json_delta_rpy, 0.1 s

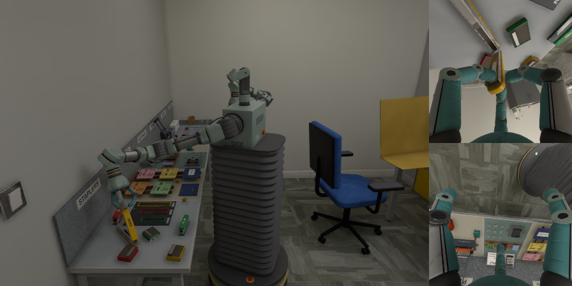R 241 -422 312, 0 0 -100, 0 100 0, 142, tips 0 -82 147, 71 41 147, -71 41 147. L 330 690 150, -42 17 -89, -37 -93 0, 18, tips 0 17 130, 16 -7 131, -15 -7 130. Base. Camera -468 1458 799, 40 -85 -33, -91 -42 -3

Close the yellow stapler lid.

{"left": {"position": {"x": 17.2, "y": -9.6, "z": -9.5}, "rotation": {"roll": -0.6, "pitch": -1.2, "yaw": 0.0}, "grip": 0.11, "thumb": {"thumb_x": 0.0, "thumb_y": 1.7, "thumb_z": 2.5}, "index": {"index_x": 2.6, "index_y": -1.5, "index_z": 2.8}, "middle": {"middle_x": -2.2, "middle_y": -1.0, "middle_z": 2.6}}}
